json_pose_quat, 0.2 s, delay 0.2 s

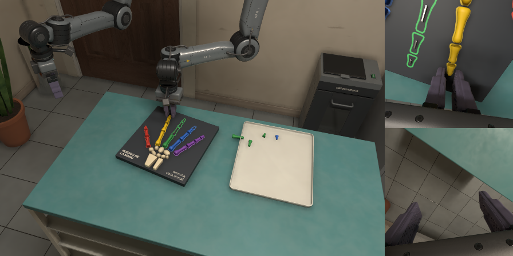R 583 -277 187, 0 1 -100, 52 85 0, 94. L 353 60 33, 0 0 -100, 29 -96 0, 16. Base. Camera 1099 608 892, -60 -36 -72, -51 86 0
{"right": {"position": [0.583, -0.277, 0.187], "rotation": [0.001, -0.270, -0.963, -0.003], "gripper": 0.094}, "left": {"position": [0.353, 0.060, 0.033], "rotation": [0.001, -0.989, -0.146, -0.001], "gripper": 0.016}, "base": [0.000, 0.000, 0.000]}

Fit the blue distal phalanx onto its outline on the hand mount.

{"right": {"position": [0.583, -0.276, 0.187]}, "left": {"position": [0.353, 0.062, 0.058], "rotation": [-0.002, -0.990, -0.142, 0.002], "gripper": 0.027}}
